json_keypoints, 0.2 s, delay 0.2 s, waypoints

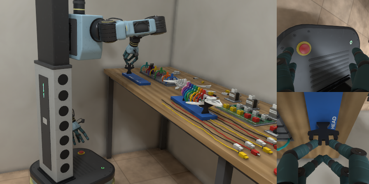R 479 56 860, 14 43 -89, -94 33 1, 17, tips 19 -15 131, 19 18 130, -19 6 130, -19 -6 130. L 126 108 345, 19 -50 -85, -5 -87 50, 112, tips 19 66 131, 19 -66 131, -19 -66 131, -19 66 131. Base. Camera -768 -1312 1173, 68 68 -27, 72 -69 5
{"right": {"points": [461.6, 4.3, 967.0, 496.1, 49.7, 859.8, 461.5, 61.7, 860.0], "thumb": [18.6, -14.8, 130.7], "index": [18.6, 18.0, 130.3], "middle": [-18.6, 5.6, 130.1], "ring": [-18.6, -5.6, 130.1]}, "left": {"points": [102.9, 167.2, 446.3, 122.8, 50.7, 377.3, 129.6, 164.9, 312.1], "thumb": [18.6, 66.1, 131.0], "index": [18.6, -66.1, 131.0], "middle": [-18.6, -66.1, 131.0], "ring": [-18.6, 66.1, 131.0]}, "base": [0.0, 0.0, 0.000]}

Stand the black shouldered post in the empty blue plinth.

{"right": {"points": [464.1, 6.2, 962.9, 491.4, 53.2, 855.3, 469.7, 60.8, 855.5], "thumb": [18.6, -5.3, 127.4], "index": [18.6, 1.5, 123.6], "middle": [-18.6, -7.1, 123.5], "ring": [-18.6, 7.1, 123.5]}, "left": {"points": [102.5, 165.6, 447.2, 122.6, 49.8, 377.1, 129.1, 164.6, 312.9]}, "base": [0.4, 0.2, 0.000]}
